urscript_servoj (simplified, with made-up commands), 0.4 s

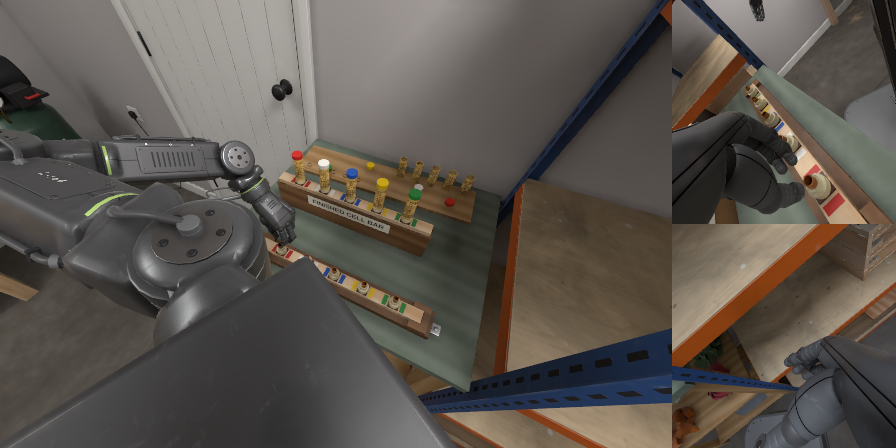R joints 111 126 -131 125 -76 57 -140, 262 -329 105, -14 87 -48, 76 -21 -61, 81, tips 13 -10 103, 18 89 104, 3 90 105, -11 90 102, -24 88 86. L joints 84 126 -113 123 118 -59 -92, 192 415 89, 0 1 -100, -34 94 1, 16, tips 13 -25 105, 20 -54 105, 6 -54 106, -8 -33 54, -18 -32 49. Torso joints 790. Base. Head 53 53. Camera 94 60 592, 36 49 -80, 80 -60 0
right: servoj([1.9306, 2.2072, -2.2914, 2.1898, -1.3204, 0.9909, -2.4502])
right: rq_move(0)
right: set_thumb([0.013, -0.010, 0.103])
right: set_index([0.018, 0.089, 0.104])
right: set_middle([0.003, 0.090, 0.105])
right: set_ring([-0.011, 0.090, 0.102])
right: set_little([-0.024, 0.088, 0.086])
left: servoj([1.4727, 2.2012, -1.9731, 2.1390, 2.0669, -1.0375, -1.6002])
left: rq_move(205)
left: set_thumb([0.013, -0.025, 0.105])
left: set_index([0.020, -0.054, 0.105])
left: set_middle([0.006, -0.054, 0.106])
left: set_ring([-0.008, -0.033, 0.054])
left: set_little([-0.018, -0.032, 0.049])
set_torso([0.790])
set_base([0.000, 0.000, 0.0000])
set_head([0.9323, 0.9200])

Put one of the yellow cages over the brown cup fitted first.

left: servoj([1.4601, 2.0470, -1.7903, 2.2079, 2.0673, -1.0344, -1.3206])
left: rq_move(204)
left: set_ring([-0.008, -0.034, 0.055])
